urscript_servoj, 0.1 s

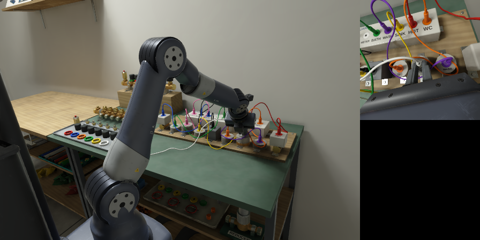R joints 20 37 81 32 31 -50, 645 -141 933, 61 8 -79, 13 -99 0, 13. Torso joints 431. Base. Camera -235 -432 1362, 77 53 -37, 54 -84 -8
servoj([0.3418, 0.6420, 1.4197, 0.5649, 0.5493, -0.8760])
rq_move(225)
set_torso([0.431])
set_base([0.000, 0.000, 0.0000])

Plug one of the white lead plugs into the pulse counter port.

servoj([0.3423, 0.6395, 1.4202, 0.5615, 0.5511, -0.8732])
rq_move(199)
